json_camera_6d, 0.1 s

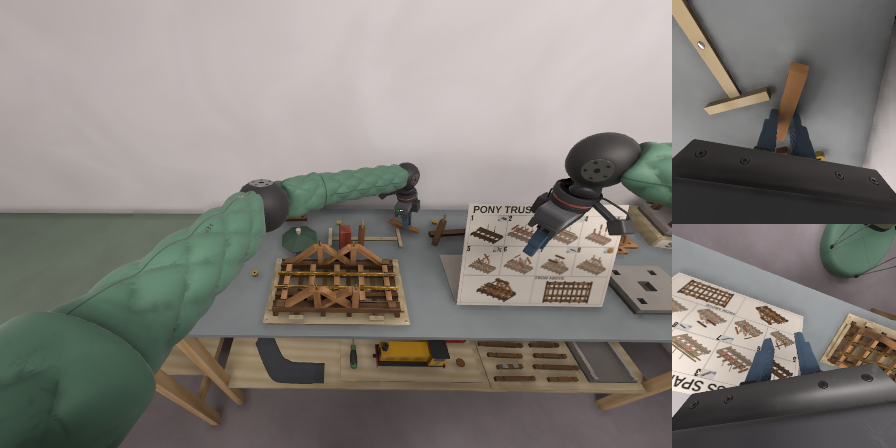R 434 48 574, 1 73 69, -85 36 -37, 30. L 268 4 997, 18 78 60, 52 -59 62, 17. Base. Head 1 43. Camera 1594, -1 -73 -69
{"right": {"position": [0.434, 0.048, 0.574], "rotation": [0.522, 0.581, -0.624, -0.853, 0.363, -0.375], "gripper": 0.030}, "left": {"position": [0.268, 0.004, 0.997], "rotation": [-0.839, -0.197, 0.508, 0.515, -0.590, 0.622], "gripper": 0.017}, "base": [0.000, 0.000, 0.000], "head": [0.025, 0.750]}

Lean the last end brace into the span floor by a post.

{"right": {"position": [0.434, 0.048, 0.574], "rotation": [0.522, 0.582, -0.624, -0.853, 0.363, -0.375], "gripper": 0.030}, "left": {"position": [0.266, -0.016, 0.973], "rotation": [-0.842, -0.202, 0.500, 0.512, -0.594, 0.621], "gripper": 0.000}, "base": [0.000, 0.000, 0.000], "head": [0.023, 0.749]}
